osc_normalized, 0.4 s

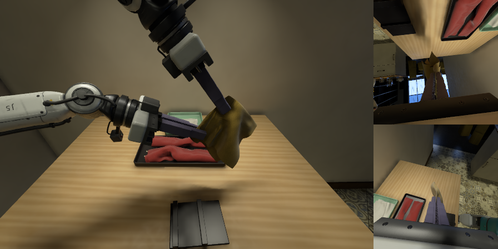R 455 -83 300, 8 -59 -80, -99 -14 0, 3. L 456 -34 223, 12 -91 -40, 99 13 0, 7. Base. Head 0 34. Camera 158 0 453, 82 0 -57, 0 -100 0

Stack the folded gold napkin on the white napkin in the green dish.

[0.000, 0.000, 0.000, 0.000, 0.000, 0.000, 1.00, 0.008, -0.046, -0.024, -0.157, -0.023, -0.001, 0.87, 0.000, 0.000, 0.000, 0.000, 0.000]
